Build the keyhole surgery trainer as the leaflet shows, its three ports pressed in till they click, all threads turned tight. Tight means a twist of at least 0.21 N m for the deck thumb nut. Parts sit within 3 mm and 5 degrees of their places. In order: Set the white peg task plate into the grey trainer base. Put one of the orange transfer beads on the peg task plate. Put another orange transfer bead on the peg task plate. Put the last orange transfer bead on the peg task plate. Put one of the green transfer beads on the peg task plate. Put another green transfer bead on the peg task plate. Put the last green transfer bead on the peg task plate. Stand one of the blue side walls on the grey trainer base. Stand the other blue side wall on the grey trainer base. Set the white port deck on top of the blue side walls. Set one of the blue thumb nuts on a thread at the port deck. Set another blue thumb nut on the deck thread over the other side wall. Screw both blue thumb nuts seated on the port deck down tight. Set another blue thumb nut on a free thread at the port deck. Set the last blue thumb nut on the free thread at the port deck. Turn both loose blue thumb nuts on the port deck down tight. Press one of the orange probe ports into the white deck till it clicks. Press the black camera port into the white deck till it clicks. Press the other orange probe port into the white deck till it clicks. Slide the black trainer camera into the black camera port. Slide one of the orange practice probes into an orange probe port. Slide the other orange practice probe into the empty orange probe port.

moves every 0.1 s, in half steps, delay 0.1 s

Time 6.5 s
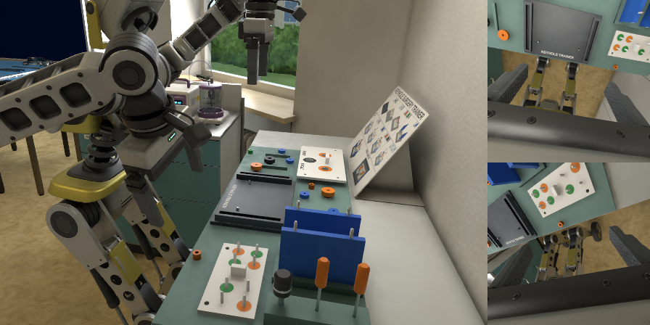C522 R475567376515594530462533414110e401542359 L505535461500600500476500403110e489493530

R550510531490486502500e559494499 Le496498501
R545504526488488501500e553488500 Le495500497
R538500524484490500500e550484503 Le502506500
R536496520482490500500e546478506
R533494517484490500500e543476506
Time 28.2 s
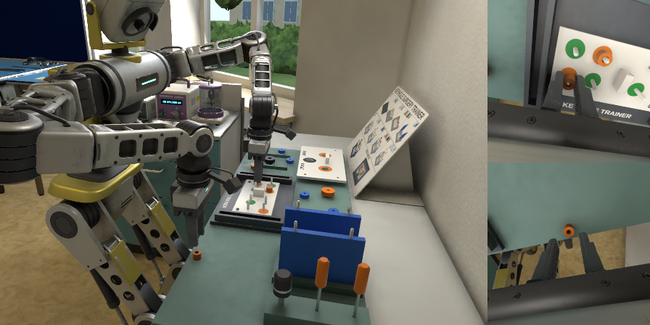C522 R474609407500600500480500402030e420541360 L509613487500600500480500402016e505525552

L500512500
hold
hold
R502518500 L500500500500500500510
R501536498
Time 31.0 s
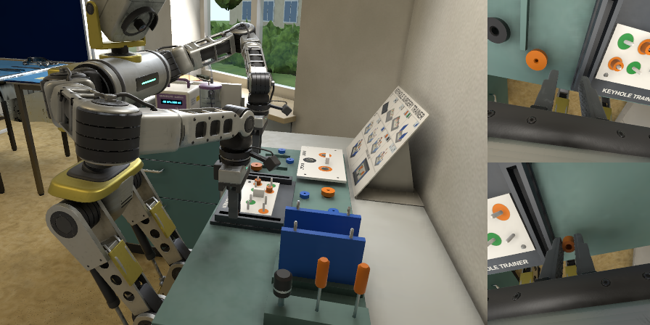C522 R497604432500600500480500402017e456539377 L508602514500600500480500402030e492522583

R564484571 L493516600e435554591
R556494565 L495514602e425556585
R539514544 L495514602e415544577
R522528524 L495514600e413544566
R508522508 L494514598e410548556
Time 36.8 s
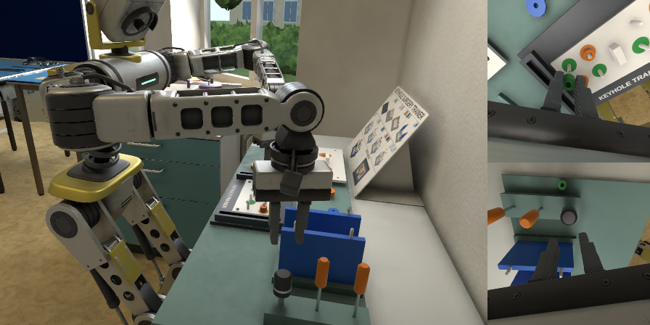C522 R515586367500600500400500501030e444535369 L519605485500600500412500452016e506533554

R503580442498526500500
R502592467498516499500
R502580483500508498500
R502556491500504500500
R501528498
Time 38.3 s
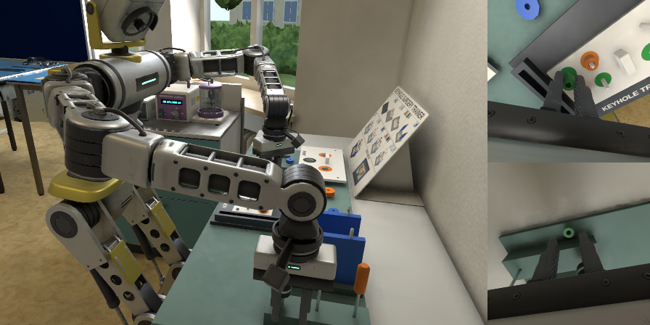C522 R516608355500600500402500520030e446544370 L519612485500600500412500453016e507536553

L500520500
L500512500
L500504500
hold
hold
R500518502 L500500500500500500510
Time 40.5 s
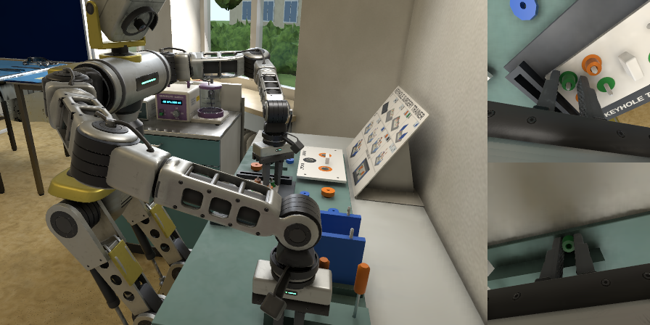C522 R516620356500600500402500520016e448548371 L519615485500600500412500453026e507538553

R500420502 L500416500
R499402506500498500500 L502396501
R499394515500494500500 L505388505500502500500
R495398524500490502500 L511390510500504500504
R493416549500478502500 L526400523500510500500e486456518
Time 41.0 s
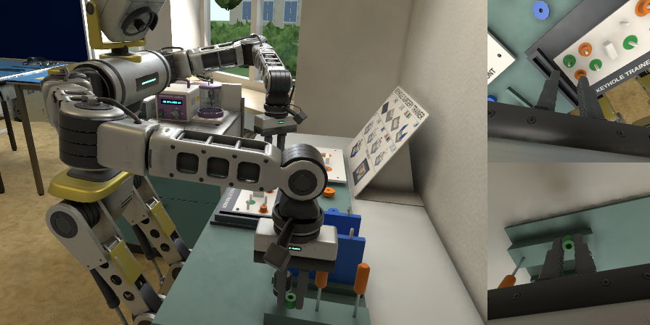C522 R516596358501600500401501517016e444537369 L520589486500600500411500454028e505524556

R491438574500468500500 L542418539500516500500e485466524
R489468593500460500500 L558460556500522500500e489492531
R487492602500456502500 L571502568500528502500e494518536
R488506608500454502500 L576534573500530502500e498528533
R488510608502454500500 L576548571502530500500
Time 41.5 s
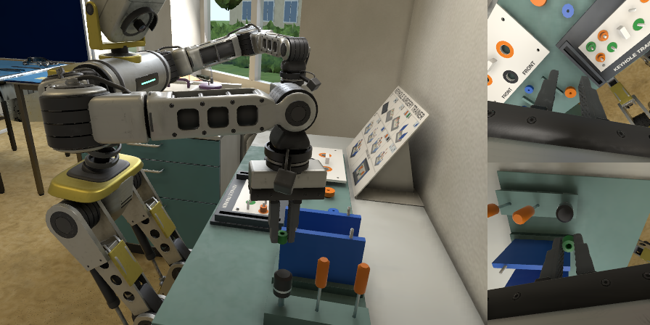C522 R513585377500600499401500488016e442534368 L532577497500600500405499469030e502522563

R486514606502454500500e512496507 L574554569501530498500
R488514606502454500500 L574554569500530498500
R488514606500454502500 L574554569500530498500
R486516606500454502500 L574554569500530498500
R488518606500456500500 L574552569500530500500
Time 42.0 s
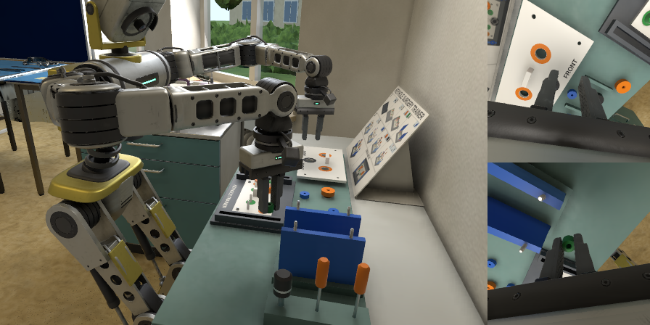C522 R510588406500600499415500447016e447533371 L552590516500600500400500496030e502531568

R488518606502456500500 L571550566502528500500
R488520606502454500500 L559542552501524498500
R487518604500454500500e549500544 L544532539500518498500e508516480
R485518604500456500500e551498550 L523516521500510498500
R485520604500456500500
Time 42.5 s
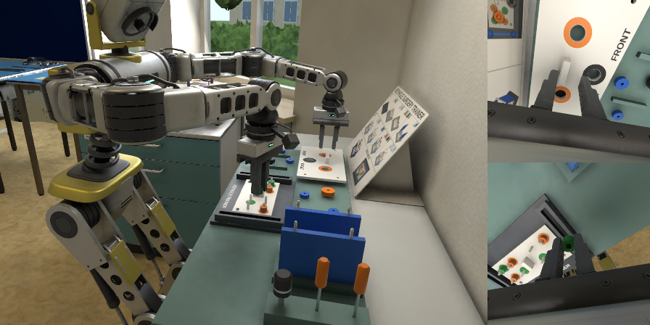C522 R506594437500600499448500415016e462534383 L569603533499600500402500519030e505539564

R486530600500456500500
R490536591502460500500
R494544563502474501500
R495544532500486500500
R496528511
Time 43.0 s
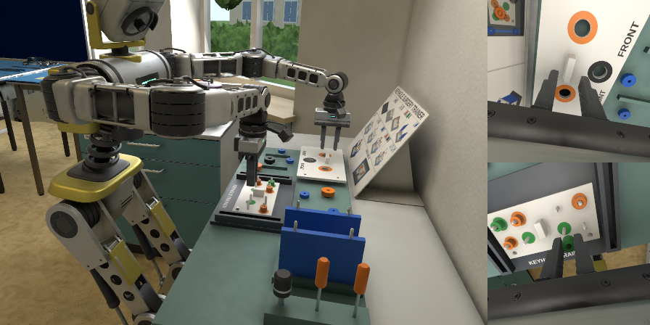C522 R504602459500600500477500403016e471538395 L569603533500600500402500520030e505539564

R500510502
hold
R500500500
R500500500
R500506500
R502514500
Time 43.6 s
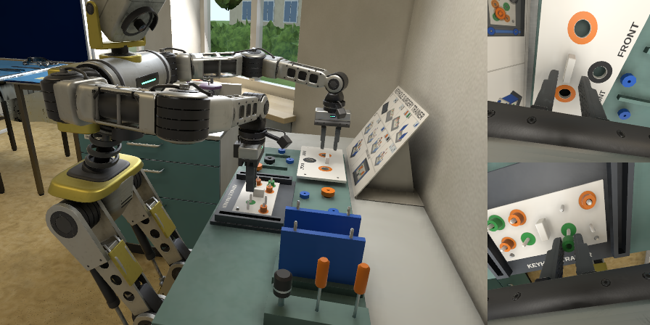C522 R503606460500600500480500402016e472540396 L569603533500600500402500520030e505539564

R502522500
R500524500
R500524500
R500522500
R500522500
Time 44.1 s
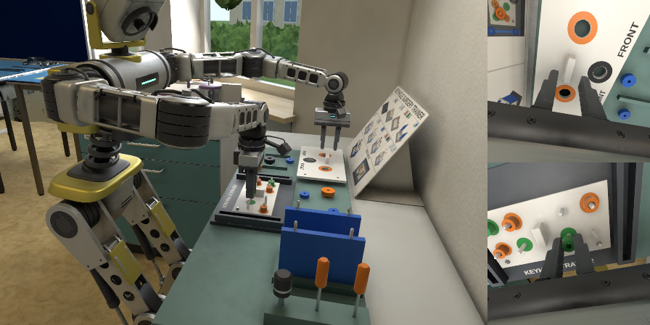C522 R503612460500600500480500402016e472543396 L569603533500600500402500520030e505539564

R500520500
hold
hold
R500500500
hold
R500500500500500500510
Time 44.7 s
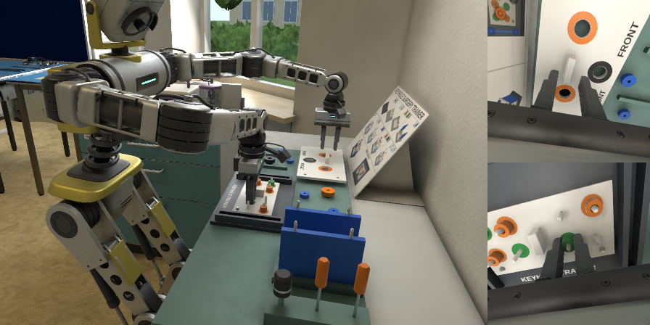C522 R503615460500600500480500402016e472545397 L569603533500600500402500520030e505539564

hold
hold
hold
R500498500
R500482500
R503462497
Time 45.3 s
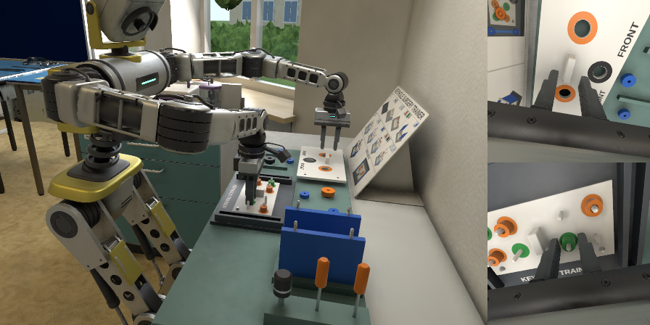C522 R503614460500600500480500402026e472545397 L569603533500600500402500520030e505539564

R515444486
R533438474500500498504
R553458455499500494500
R569486443498500492500
R576506437498500492500
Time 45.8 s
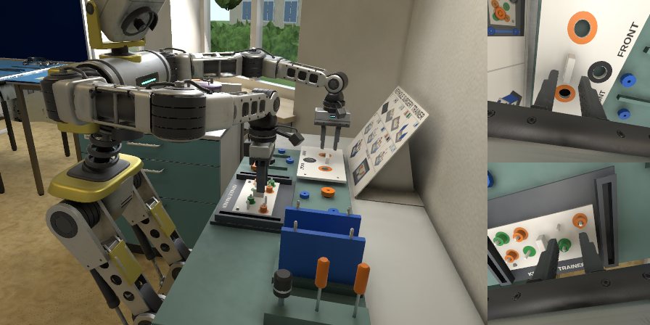C522 R514602451504600499480500402030e470539393 L569603533500600500402500520030e505539564

R575514435498500492500
R575518435498500492500
R578518437498500490500
R576516437498500490500
R574514440498500492500
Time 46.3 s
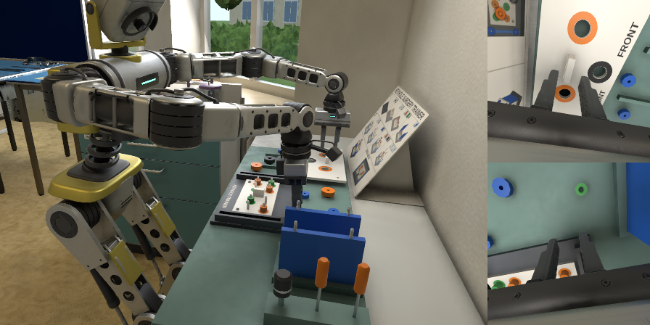C522 R535606434511599498480500402030e470542393 L569603533500600500402500520030e505539564

R558512451499500494500
R541508466499500494500
R521504483
hold
R500500502
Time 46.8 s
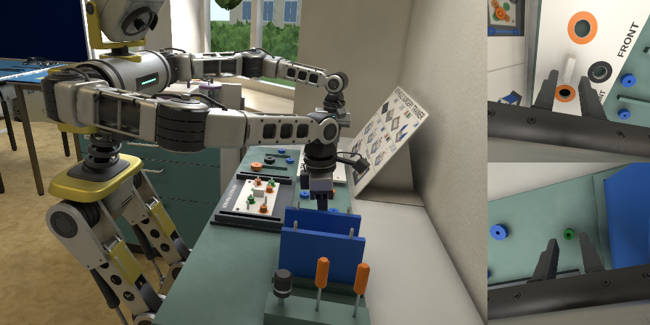C522 R544608426514599497480500402030e472544396 L569603533500600500402500520030e505539564

hold
hold
R500500500
R500510500
R500526500
R500540500
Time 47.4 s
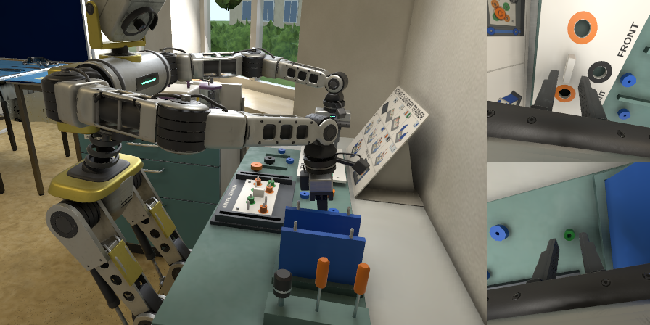C522 R544609426515599497480500402030e472544396 L569603533500600500402500520030e505539564

R500546500
R500540500
R500528500
R500514500
hold
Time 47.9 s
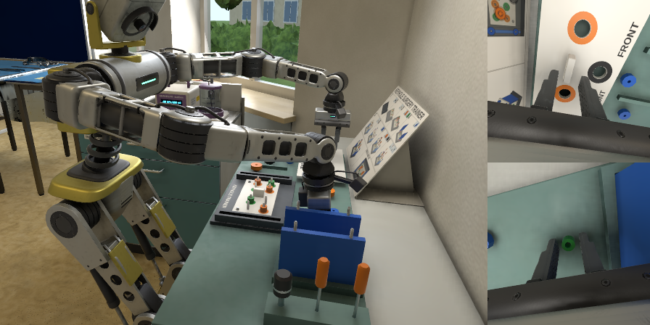C522 R544619426514599497480500402030e472550397 L569603533500600500402500520030e505539564

hold
R500500500500500500470
hold
hold
hold
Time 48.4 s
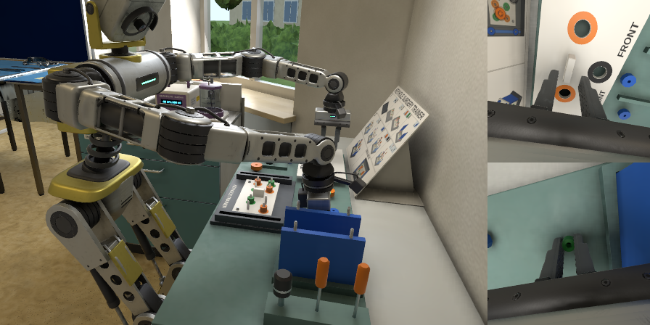C522 R544619426515599497480500402016e472550397 L569603533500600500402500520030e505539564

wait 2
R496476507500504500500e499480496
R487454522500510500500
R468448547500522500500 L500500500
R449456571500534500500
R440464584500540500500
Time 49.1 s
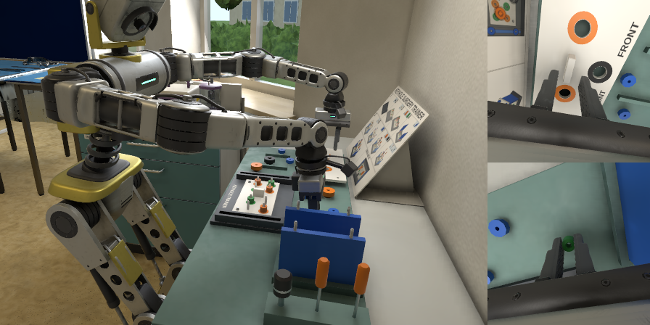C522 R537610435514599494465500406016e472543396 L570603533500600500402500520030e505539564

R437472589500544502500
R435476591502544501500
R437476591502544500500
R435476591500544500500
R435476591500546502500
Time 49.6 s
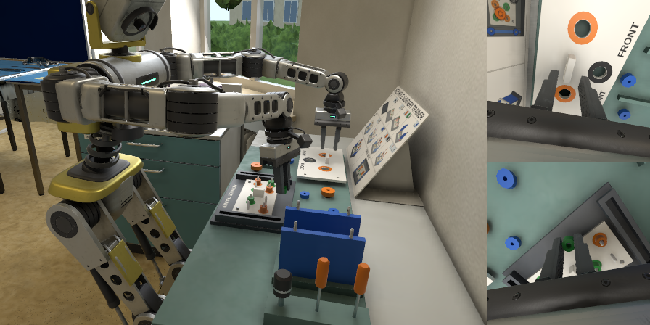C522 R520603460511599489431500428016e476538405 L569603533500600500402500520030e505539564

R437482589500544502500
R443494581500540502500
R458516559500530500500
R477534532502518500500
R491528512
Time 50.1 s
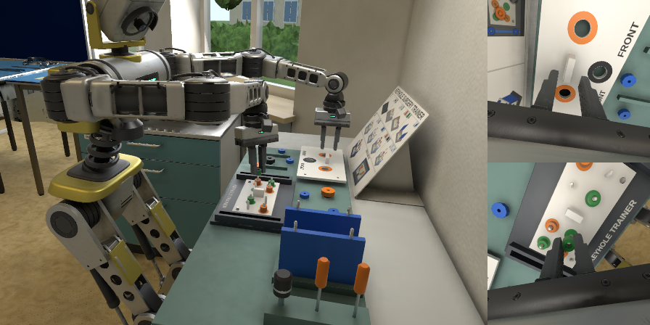C522 R508603477507599486413500451016e480538416 L569603533500600500402500520030e505539564

hold
hold
hold
R502506500
R502514500
R500522500
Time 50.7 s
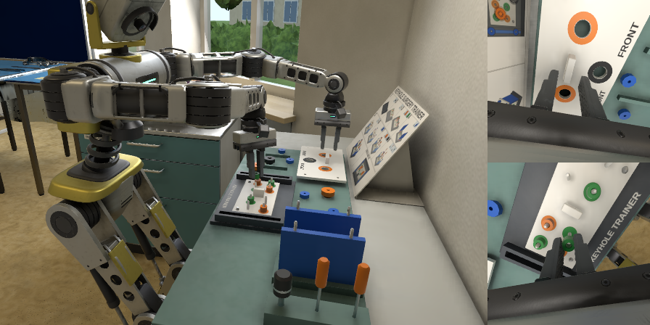C522 R507606478507599487412500452016e480541417 L570603533500600500402500520030e505539564

R500526500
R500524500
R500522500
R500522500
R500520500
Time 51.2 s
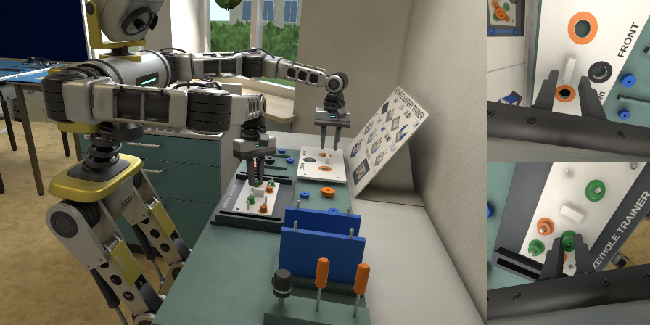C522 R507612478507599487412500452016e480544418 L570603533500600500402500520030e505539564

R500512500
hold
hold
hold
R500500500500500500510
hold
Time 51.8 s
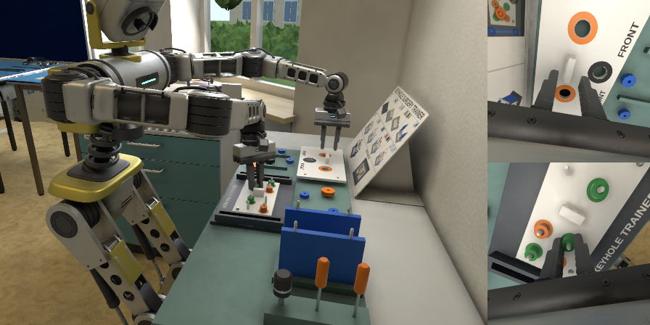C522 R507614478507599487412500452022e480545418 L570603533500600500402500520030e505539564

hold
hold
R500490500
R500470498
R507448486500494500500
R517432465500488502500
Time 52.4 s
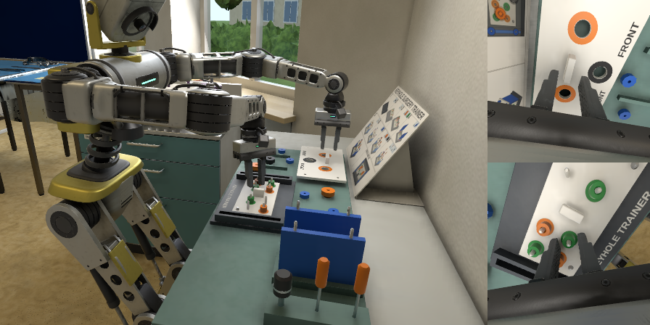C522 R508608477508599487413500451026e480542416 L570603533500600500402500520030e505539564

R528436442503480503504
R536452424505472503500
R539468413505468503500
R541476410503468503500
R541478410503468503500
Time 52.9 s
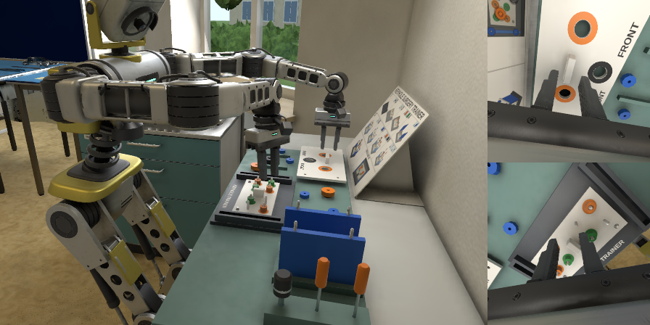C522 R517596457507599493428500431030e474536400 L570603533500600500402500520030e505539564

R541478410503468503500
R541478410503468503500
R541478410503466503500
R541480410501466506500
R540482408501466506500
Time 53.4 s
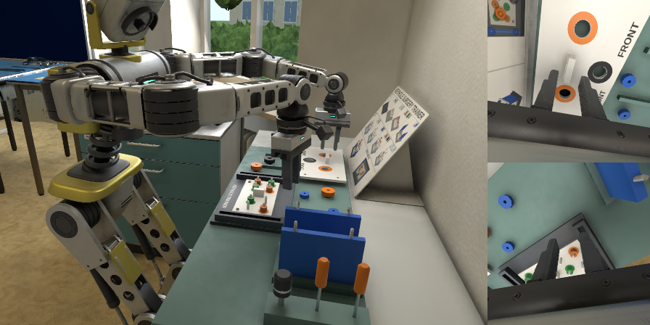C522 R528590433504600498451500413030e468535390 L569603533500600500402500520030e505539564

R540484408501466504500
R540490408501466504500
R535496420501470504500
R527500440501476504500
R516500463499486502500
